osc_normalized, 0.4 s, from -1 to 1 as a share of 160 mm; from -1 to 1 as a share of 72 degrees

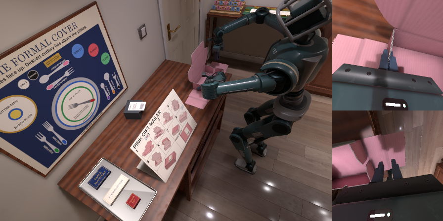R 528 -122 102, -4 -2 -100, 17 -99 1, 22. L 499 190 35, 71 12 -70, 17 -99 0, 2. Base. Camera -29 1055 978, 48 -45 -76, -77 -63 -11

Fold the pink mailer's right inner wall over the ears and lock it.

[0.103, -0.489, -0.378, 0.002, -0.024, 0.007, 0.60, 0.000, 0.000, 0.000, 0.000, 0.000, 0.000, 0.99, 0.000, 0.000, 0.000]
